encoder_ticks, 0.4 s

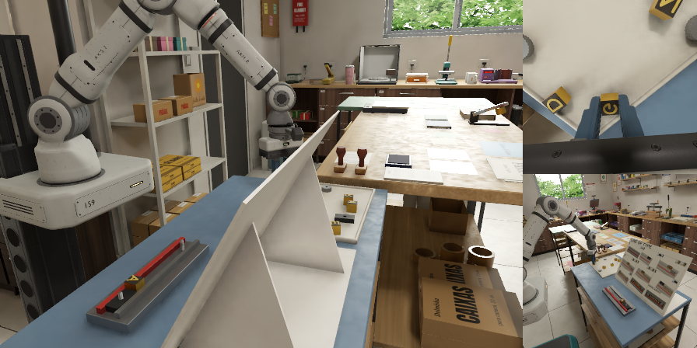R joints -28 40 98 0 42 62, 554 267 31, 0 0 -100, -56 -83 0, 21. Torso joints 492. Base. Camera 956 -589 364, -45 83 -31, 88 47 -3
1725,2503,3165,2048,2525,2755,21,492,0,0,2048

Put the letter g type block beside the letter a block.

1768,2434,3199,2047,2559,2611,0,492,0,0,2048
